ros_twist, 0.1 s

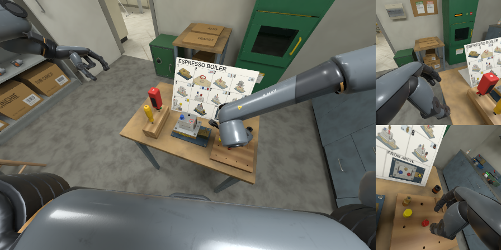R 393 -180 915, -1 0 -100, 63 -77 -1, 16, tips 17 24 123, 26 69 125, 6 44 75, -13 40 67. L 576 433 1115, -10 -49 -87, -98 21 0, 61, tips 17 -8 124, 27 -85 125, 6 -86 124, -13 -40 67. Base. Head 5 56. Camera 120 6 1434, 56 5 -83, 9 -100 0

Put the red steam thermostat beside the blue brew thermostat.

right_twist: {linear: {x: -0.003, y: -0.003, z: -0.036}, angular: {x: 0.00, y: 0.00, z: 0.00}}
right_gripper: {position: 0.016}
right_thumb: {thumb_x: 0.000, thumb_y: 0.000, thumb_z: 0.000}
right_index: {index_x: 0.000, index_y: 0.000, index_z: 0.000}
right_middle: {middle_x: 0.000, middle_y: 0.000, middle_z: 0.000}
right_ring: {ring_x: 0.000, ring_y: 0.000, ring_z: 0.000}
left_twist: {linear: {x: 0.000, y: 0.000, z: 0.000}, angular: {x: 0.00, y: 0.00, z: 0.00}}
left_gripper: {position: 0.061}
left_thumb: {thumb_x: 0.000, thumb_y: 0.000, thumb_z: 0.000}
left_index: {index_x: 0.000, index_y: 0.000, index_z: 0.000}
left_middle: {middle_x: 0.000, middle_y: 0.000, middle_z: 0.000}
left_ring: {ring_x: 0.000, ring_y: 0.000, ring_z: 0.000}
cmd_vel: {linear: {x: 0.000, y: 0.000}, angular: {z: 0.00}}
head: {pan: 0.00, tilt: 0.00}
